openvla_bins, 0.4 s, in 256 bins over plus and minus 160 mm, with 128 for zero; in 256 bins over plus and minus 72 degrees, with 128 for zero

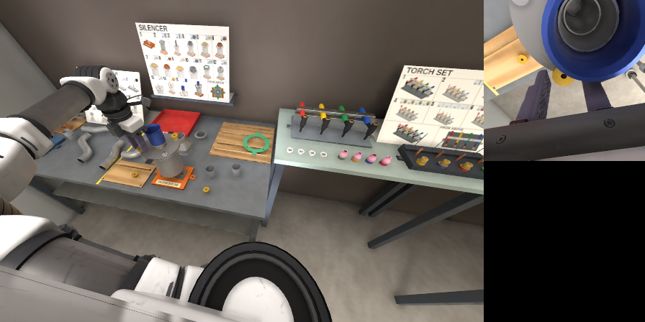R -354 -50 576, 0 67 75, 90 33 -29, 35. Base. Head 11 49. Camera 609, 0 -66 -75

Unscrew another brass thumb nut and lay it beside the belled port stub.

124 124 120 128 174 180 80 128 128 128 128 128
